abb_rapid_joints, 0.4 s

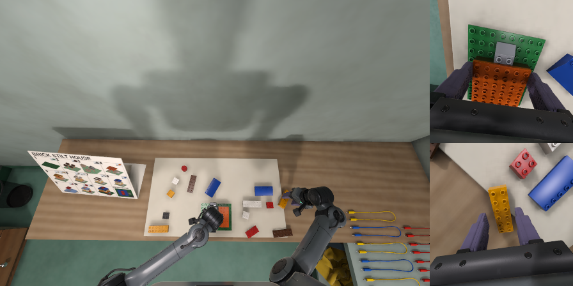R joints -5 -8 52 88 -62 -83 44, 273 -379 860, 1 19 -98, 58 80 16, 46. L joints -11 12 -56 94 15 -78 -49, 191 10 853, 0 0 -100, 100 -2 0, 94. Torso joints 657. Base. Head 0 68. Camera 217 0 1765, 37 0 -93, 0 -100 0
T_ROB_R: MoveAbsJ [-5.4,-8.5,51.6,88.1,-61.5,-83.0,44.1], vmax, fine, tool0;
T_ROB_R: g_MoveTo 45.8;
T_ROB_L: MoveAbsJ [-11.4,11.8,-56.0,94.4,14.5,-78.0,-48.8], vmax, fine, tool0;
T_ROB_L: g_MoveTo 93.9;
Set_torso [657.1];
Set_base [0.0,0.0,0.0];
Set_head [-0.1,68.0];

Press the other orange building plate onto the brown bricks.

T_ROB_R: MoveAbsJ [-5.5,-8.5,51.4,88.0,-61.4,-82.9,44.1], vmax, fine, tool0;
T_ROB_L: MoveAbsJ [-12.8,14.8,-52.7,102.1,11.8,-82.5,-51.9], vmax, fine, tool0;
T_ROB_L: g_MoveTo 94.0;
Set_base [-0.1,0.1,0.0];
Set_head [0.0,68.0];
